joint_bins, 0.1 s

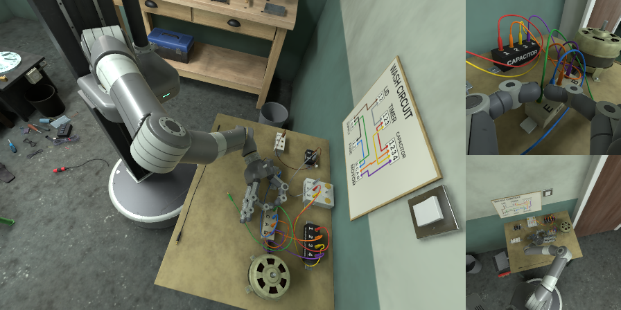R joints 18 85 51 113 61 -127 84, 694 130 61, 92 -32 -24, -32 -95 7, 3, tips 0 -16 158, 30 119 162, 0 10 159, -30 117 163. Torso joints 775. Base. Camera 706 -200 760, -31 45 -84, 71 70 11

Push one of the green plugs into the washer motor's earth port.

128 128 128 128 128 128 128 28 128 128 128 128 128 128 128 128 128 128 128 128 128 128 128 128
